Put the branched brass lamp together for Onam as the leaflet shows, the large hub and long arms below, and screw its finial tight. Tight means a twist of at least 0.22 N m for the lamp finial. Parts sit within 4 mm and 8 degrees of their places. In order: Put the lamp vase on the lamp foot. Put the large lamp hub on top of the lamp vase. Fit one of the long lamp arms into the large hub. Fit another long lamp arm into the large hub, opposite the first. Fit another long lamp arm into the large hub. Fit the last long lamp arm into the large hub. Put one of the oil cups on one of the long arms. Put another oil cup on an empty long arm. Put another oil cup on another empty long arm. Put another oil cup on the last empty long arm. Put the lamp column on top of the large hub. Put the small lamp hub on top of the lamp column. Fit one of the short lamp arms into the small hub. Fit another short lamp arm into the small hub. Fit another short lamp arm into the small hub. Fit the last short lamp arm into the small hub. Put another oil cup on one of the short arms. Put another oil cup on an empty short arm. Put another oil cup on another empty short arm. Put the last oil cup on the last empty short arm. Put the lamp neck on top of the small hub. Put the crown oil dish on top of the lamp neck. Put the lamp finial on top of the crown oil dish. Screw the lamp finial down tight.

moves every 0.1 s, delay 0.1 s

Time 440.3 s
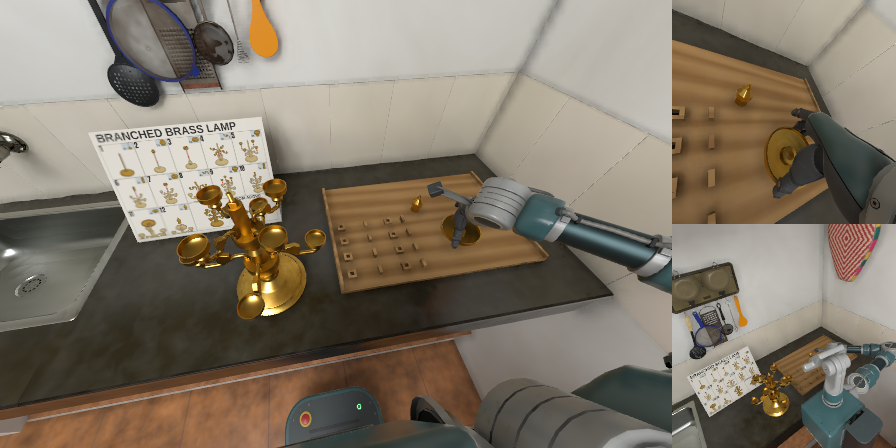C550 R574612343499600500548500587096t501503625i524633608m503612626r485611620l470624585e620553262 E490550

R444455510500497499500
R441460510500497500500
R439463508500496500500
R439465507499496500500
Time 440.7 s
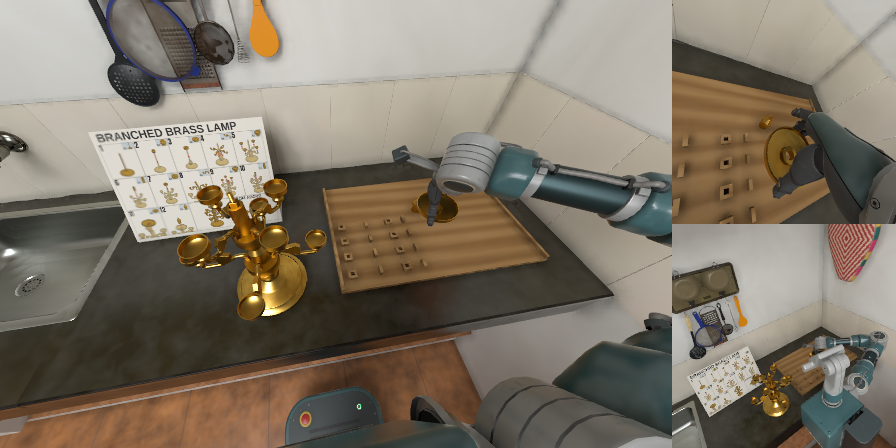C550 R551595348499600500545500590096t501503625i525633608m503612626r485611620l470624585e612542282 E490550

R438465505499496500500e462469544
R438465503500497500500e459468539
R438464499501497500500e457464532
R439464494500496500500e454465527
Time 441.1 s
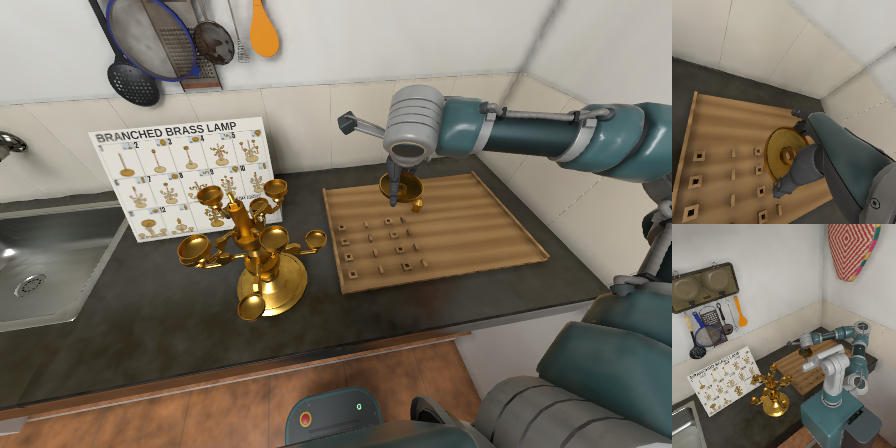C550 R526582349499600499540501591096t501503625i525633608m503612626r485611620l470624585e595528298 E490550

R440463489500496500500e454467522
R441464485500496500500e453471518
R442464480500496500500e453473514
R443464476500496500500e452473509
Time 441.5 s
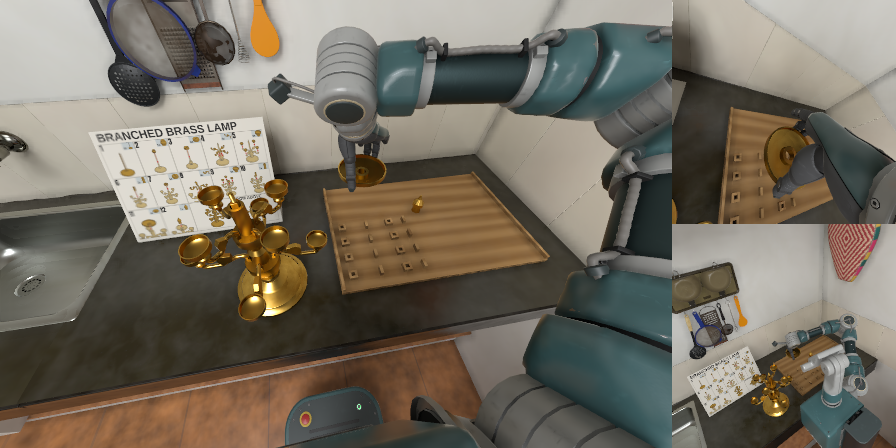C550 R505569345499600499536501593096t501503625i525633608m503612626r485611620l470624585e581518305 E490550

R445465471500497500500e452473505
R446466468500497500500e452474501
R448466465500497500500e453471494
R450468464500496499500e454465484
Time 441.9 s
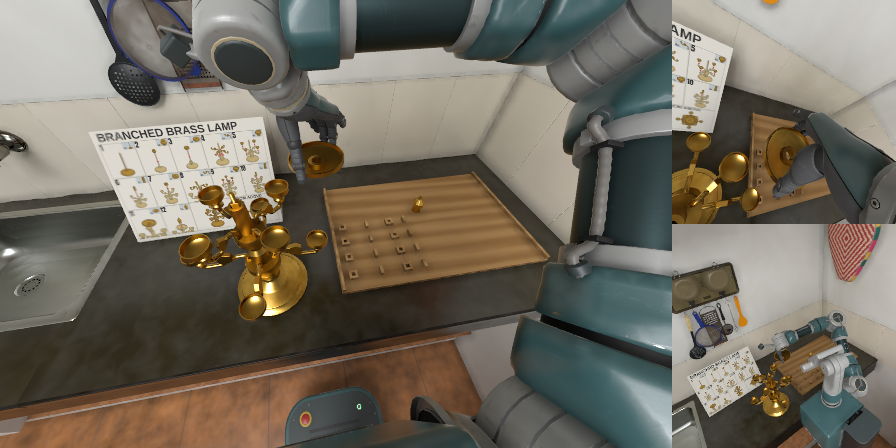C550 R481553332499600499531501595096t501503625i525633608m503612626r485611620l470624585e556504306 E490550

R452471464500497500500e455465478
R454476465500497500500e456474481
R458486469e459486488
R463497474500498500500e464494493
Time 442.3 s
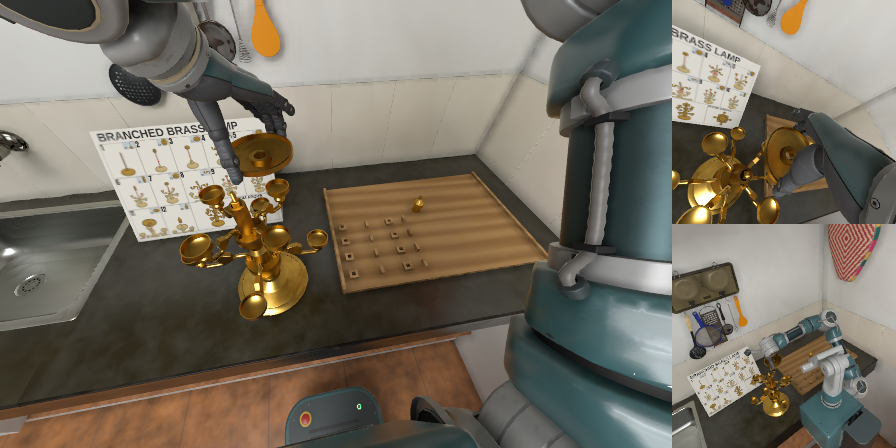C550 R462544319500600499527501596096t501503625i525633608m503612626r485611620l470624585e538493300 E490550

R474509482e474500497
R484516488500499500500e484503501
R494517494
R498512497
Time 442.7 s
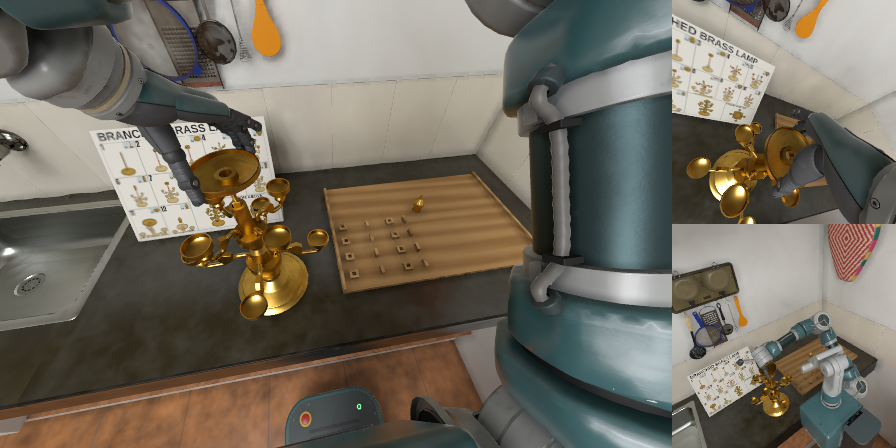C550 R455549314500600499526501597096t501503625i525633608m503612626r485611620l470624585e531492299 E490550

R500507499
hold
R500500499
hold
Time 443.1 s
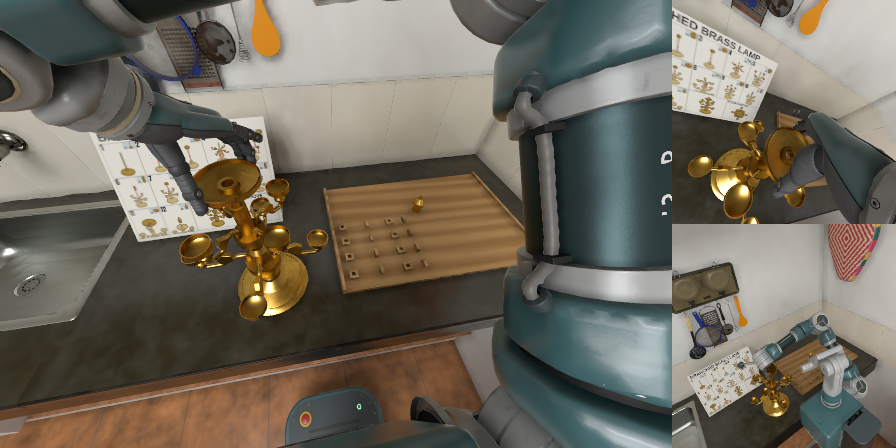C550 R454552314500600499526502597096t501503625i525633608m503612626r485611620l470624585e530494300 E490550

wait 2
R499500498
R499502498499500500500
R499506498
R500510498
R500511498
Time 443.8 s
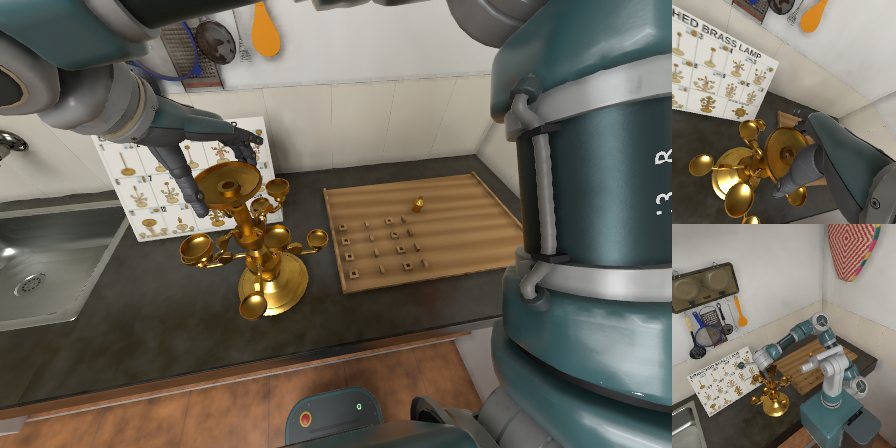C550 R454554313499600497526503597096t501503625i525633608m503612626r485611620l470624585e530495301 E490550

R500510498
R499508499
R499507499
R499505499
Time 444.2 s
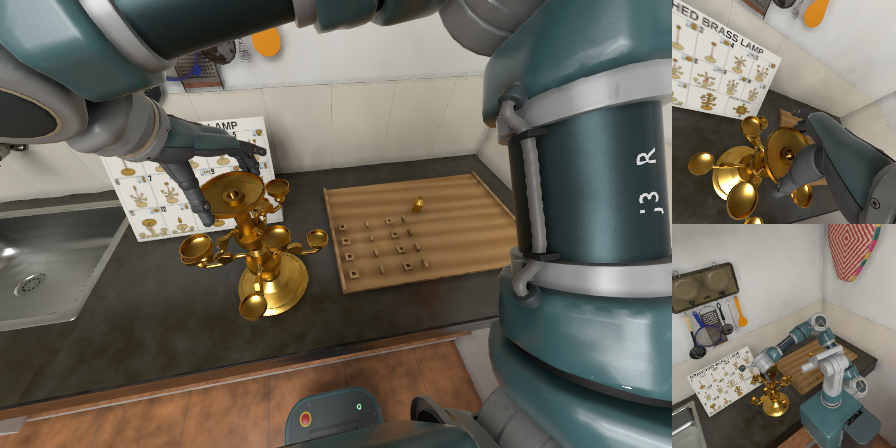C550 R454558313499600497526503597096t501503625i525633608m503612626r485611620l470624585e529496302 E490550

R500503499
R500501498
hold
hold
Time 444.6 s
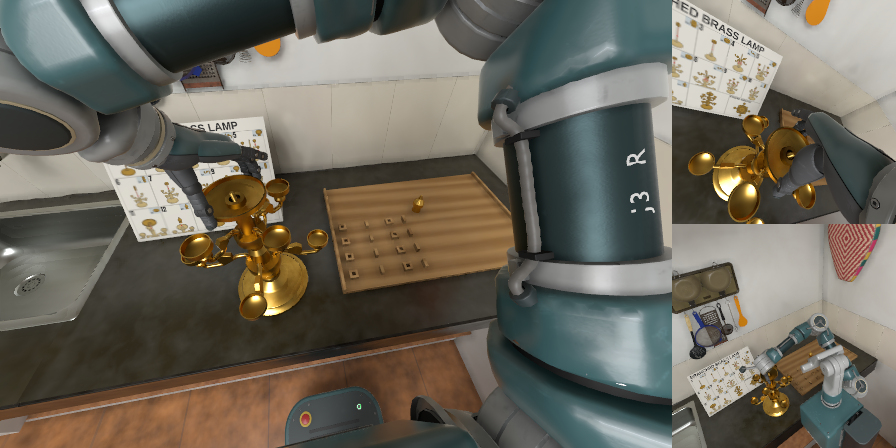C550 R454559313499600498526502596096t501503625i525633608m503612626r485611620l470624585e529496302 E490550

R499501499t499512501m500494501r501495502
Rt500504501m500498501r500498501
R500500499501500501500t500499500m500501500r500501500
Rt500498500i500501499m500501500r500501499l500501499
R500499498t500498500i500502498m500502499r500502499
R499498498i500503497m500503498r500502498
